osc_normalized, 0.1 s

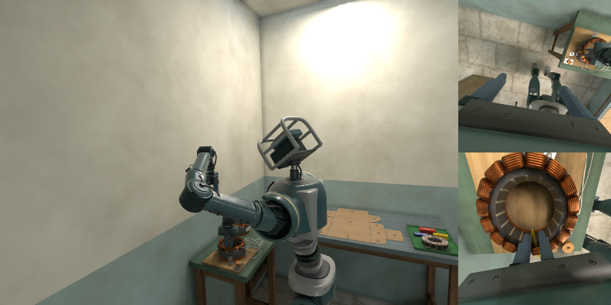R 449 -115 88, 0 -1 -100, -98 -21 0, 17. L 351 201 466, 0 0 -100, 0 -100 0, 110. Base. Camera -259 1061 791, 50 -86 -11, -87 -49 -5

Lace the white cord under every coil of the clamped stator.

[-0.011, 0.051, 0.044, 0.000, 0.000, 0.000, 0.69, 0.000, 0.000, 0.000, 0.000, 0.000, 0.000, -1.00, 0.000, 0.000, 0.000]
